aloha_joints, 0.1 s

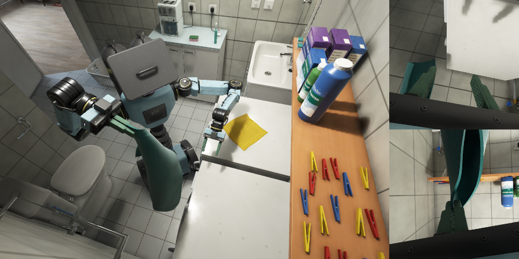R joints 131 23 -59 49 94 -81 -10, 524 -146 1526, 73 57 -38, -66 73 -18, 3. L joints 74 67 -66 126 83 -53 11, 453 176 1028, 49 -57 -65, 75 66 -1, 65. Torso joints 235. Camera 901 -129 1975, -53 26 -81, 47 88 -3
[1.297, 1.170, -1.147, 2.195, 1.446, -0.923, 0.197, 0.59, 2.293, 0.406, -1.034, 0.860, 1.641, -1.415, -0.170, 0.03, 0.235]

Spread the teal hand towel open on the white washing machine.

[1.260, 1.088, -1.148, 2.107, 1.525, -0.860, 0.038, 0.59, 2.292, 0.406, -1.033, 0.860, 1.641, -1.414, -0.171, 0.00, 0.235]
